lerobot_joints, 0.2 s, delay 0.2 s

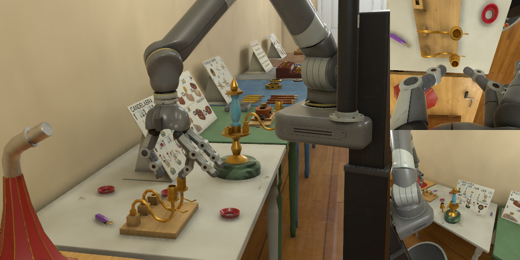R joints -71 31 -5 101 -12 57 -149, 271 511 979, 0 -1 -100, -94 -33 0, 38, tips 0 -32 176, 30 124 157, 0 29 178, -30 122 159. Torso joints 791. Base. Camera -502 1434 1374, 58 -78 -24, -81 -59 -5
{"j1.pos": -71.3, "j2.pos": 31.1, "j3.pos": -4.6, "j4.pos": 100.7, "j5.pos": -12.3, "j6.pos": 56.8, "j7.pos": -149.0, "grip.pos": 25, "thumb_x.pos": 0.0, "thumb_y.pos": -31.7, "thumb_z.pos": 176.1, "index_x.pos": 30.3, "index_y.pos": 124.3, "index_z.pos": 156.8, "middle_x.pos": 0.0, "middle_y.pos": 29.3, "middle_z.pos": 177.7, "ring_x.pos": -30.3, "ring_y.pos": 122.1, "ring_z.pos": 159.3, "t1.pos": 791.2, "forward.pos": 0.0, "left.pos": 0.0, "turn_left.pos": 0.0}

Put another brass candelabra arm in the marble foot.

{"j1.pos": -71.1, "j2.pos": 31.6, "j3.pos": -4.4, "j4.pos": 101.1, "j5.pos": -11.8, "j6.pos": 55.4, "j7.pos": -148.7, "grip.pos": 25, "thumb_x.pos": 0.0, "thumb_y.pos": -31.6, "thumb_z.pos": 176.2, "index_x.pos": 30.3, "index_y.pos": 124.3, "index_z.pos": 156.7, "middle_x.pos": 0.0, "middle_y.pos": 29.4, "middle_z.pos": 177.6, "ring_x.pos": -30.3, "ring_y.pos": 125.4, "ring_z.pos": 156.1, "t1.pos": 791.2, "forward.pos": 0.3, "left.pos": 0.0, "turn_left.pos": 0.0}
